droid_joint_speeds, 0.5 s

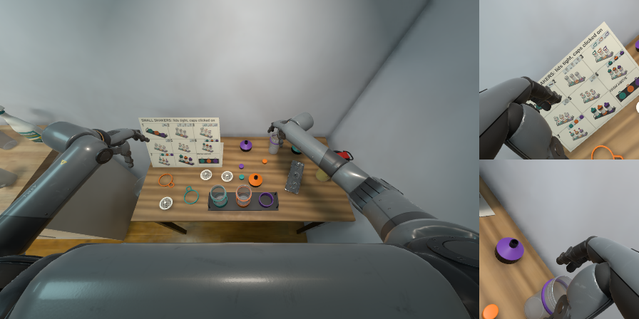R joints 32 33 -41 73 38 -45 13, 668 -192 997, -1 0 -100, 93 37 -1, 94, tips 17 -9 123, 29 102 125, 6 102 125, -13 40 67. L joints -19 60 6 127 47 -61 21, 468 390 1155, -1 0 -100, -100 9 1, 96, tips 17 13 122, 29 -106 123, 6 -107 125, -18 -107 121. Torso joints 915. Base. Head 0 58. Camera 119 0 1655, 53 0 -85, 0 -100 0

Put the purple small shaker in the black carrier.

[0.27, -0.19, 0.00, -0.63, 0.09, 0.18, -0.07, 0.01, 0.000, 0.000, 0.000, 0.000, 0.000, 0.000, 0.000, 0.000, 0.000, 0.000, 0.000, 0.000, -0.01, 0.00, 0.00, 0.01, 0.00, 0.00, 0.00, 0.00, 0.000, 0.000, 0.000, 0.000, 0.000, 0.000, 0.000, 0.000, 0.000, 0.000, 0.000, 0.000, 0.000, 0.000, 0.000, 0.000, 0.00, 0.00]
